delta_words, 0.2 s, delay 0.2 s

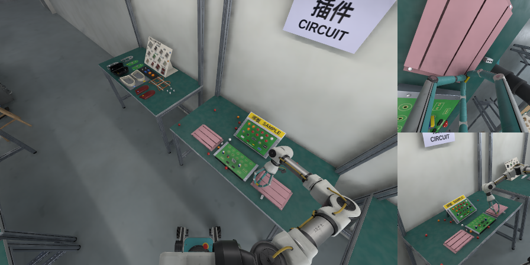R 393 1095 362, -33 89 -32, -62 -46 -64, 7, tips 0 0 196, 14 7 198, -12 5 198. Base. Camera 1882, 0 81 58, 100 1 0

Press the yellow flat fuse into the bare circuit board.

R down 2 close 7t500500501i486497496m513499496 B500500500
